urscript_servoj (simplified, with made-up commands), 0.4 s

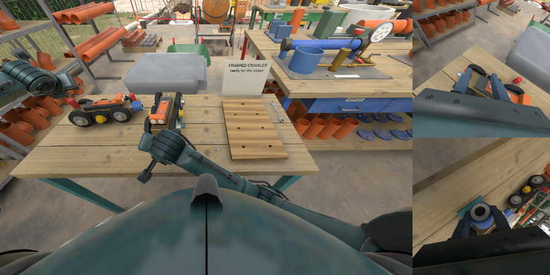R joints 30 -10 -61 107 2 -90 75, 391 171 908, 54 43 -73, -2 87 50, 46. L joints 70 72 -68 88 40 -56 -122, 601 545 1005, 71 41 -58, 50 -87 -1, 44. Torso joints 372. Base. Head 0 50. Camera 106 0 1296, 64 0 -77, 0 -100 0
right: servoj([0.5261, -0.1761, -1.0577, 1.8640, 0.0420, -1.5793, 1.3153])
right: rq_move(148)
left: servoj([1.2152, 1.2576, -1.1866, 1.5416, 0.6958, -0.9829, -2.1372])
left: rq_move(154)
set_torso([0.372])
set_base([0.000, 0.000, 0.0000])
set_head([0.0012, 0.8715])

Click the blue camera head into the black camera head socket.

right: servoj([0.5241, -0.1776, -1.0603, 1.8566, 0.0380, -1.5702, 1.3164])
right: rq_move(171)
set_base([0.000, 0.000, 0.0006])
